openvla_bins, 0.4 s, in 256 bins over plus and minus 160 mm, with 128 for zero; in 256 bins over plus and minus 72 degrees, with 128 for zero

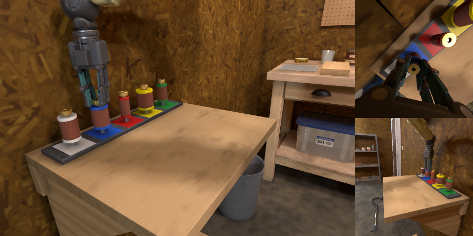R -219 -55 623, 4 93 37, 100 0 -10, 25. Base. Camera 1165, -4 -93 -37

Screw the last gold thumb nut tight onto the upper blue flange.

129 128 127 131 203 158 37 128 128 128
